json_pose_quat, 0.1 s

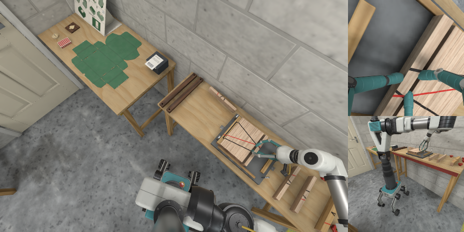R 400 -368 880, 16 38 -91, 36 84 41, 27, tips 0 -10 198, 19 16 201, -19 16 201. Base. Head 20 69. Camera 106 7 1784, 34 13 -93, 34 -94 -1
{"arm": {"position": [0.400, -0.368, 0.880], "rotation": [0.041, 0.194, 0.958, 0.207], "gripper": 0.027, "thumb": [0.000, -0.010, 0.198], "index": [0.019, 0.016, 0.201], "middle": [-0.019, 0.016, 0.201]}, "base": [0.000, 0.000, 0.000], "head": [0.342, 1.197]}

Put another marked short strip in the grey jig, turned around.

{"arm": {"rotation": [0.041, 0.194, 0.958, 0.208], "thumb": [0.000, -0.014, 0.198], "index": [0.020, 0.013, 0.200], "middle": [-0.020, 0.013, 0.200]}}
